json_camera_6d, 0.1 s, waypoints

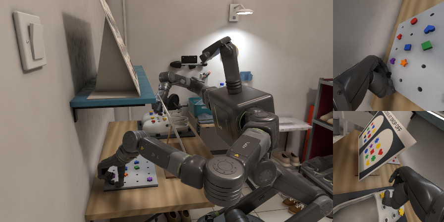R -18 25 1255, 7 98 19, -46 20 -87, 14, tips 17 26 107, 17 67 108, 7 43 74, -10 40 66, -22 39 60. L -199 269 855, -13 98 13, 83 18 -53, 12, tips 17 -27 106, 18 -64 108, 7 -43 74, -10 -40 66, -21 -39 59. Base. Camera 514, -1 -96 -29
{"right": {"position": [-0.018, 0.025, 1.255], "rotation": [0.888, 0.026, -0.460, -0.456, 0.196, -0.868], "gripper": 0.014, "thumb": [0.017, 0.026, 0.107], "index": [0.017, 0.067, 0.108], "middle": [0.007, 0.043, 0.074], "ring": [-0.010, 0.040, 0.066], "little": [-0.022, 0.039, 0.060]}, "left": {"position": [-0.199, 0.269, 0.855], "rotation": [0.547, -0.041, 0.836, 0.827, 0.179, -0.533], "gripper": 0.012, "thumb": [0.017, -0.027, 0.106], "index": [0.018, -0.064, 0.108], "middle": [0.007, -0.043, 0.074], "ring": [-0.010, -0.040, 0.066], "little": [-0.021, -0.039, 0.059]}, "base": [0.000, 0.000, 0.000]}

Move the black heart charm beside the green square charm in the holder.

{"right": {"position": [-0.019, 0.025, 1.256], "rotation": [0.889, 0.022, -0.458, -0.453, 0.194, -0.870], "gripper": 0.014, "thumb": [0.017, 0.026, 0.107], "index": [0.017, 0.067, 0.108], "middle": [0.007, 0.043, 0.074], "ring": [-0.010, 0.040, 0.066], "little": [-0.021, 0.039, 0.059]}, "left": {"position": [-0.199, 0.270, 0.855], "rotation": [0.559, -0.043, 0.828, 0.820, 0.174, -0.545], "gripper": 0.005, "thumb": [0.017, -0.031, 0.106], "index": [0.018, -0.057, 0.108], "middle": [0.007, -0.044, 0.072], "ring": [-0.010, -0.040, 0.066], "little": [-0.021, -0.039, 0.058]}, "base": [0.000, 0.000, 0.000]}
